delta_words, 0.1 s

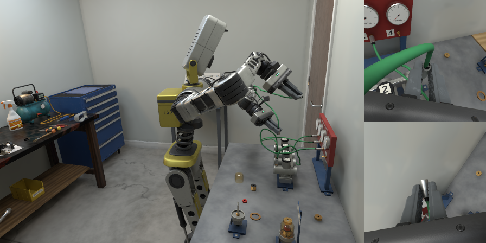R 421 254 956, 68 62 -40, -73 49 -48, 11. L 411 455 1108, 57 50 -66, -76 1 -65, 11. Base. Camera 725, -2 32 95, 100 7 0

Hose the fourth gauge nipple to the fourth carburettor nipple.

R right 8 down 49 away 29 tipnear 3 ccw 8 tipleft 7 close 11 L right 14 up 2 away 54 ccw 3 close 11 B500500500
